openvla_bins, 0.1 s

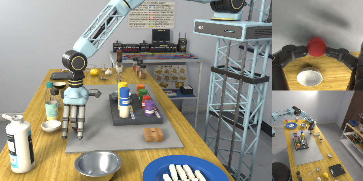R -249 147 1187, -1 95 31, -2 31 -95, 37, tips 0 -33 158, 30 108 170, 0 27 160, -30 110 169. Base. Camera 1455, 2 -95 -31

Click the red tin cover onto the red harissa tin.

131 110 124 128 125 127 37 128 128 128 128 128 128 128 129 129 128 128 128 128 128 128
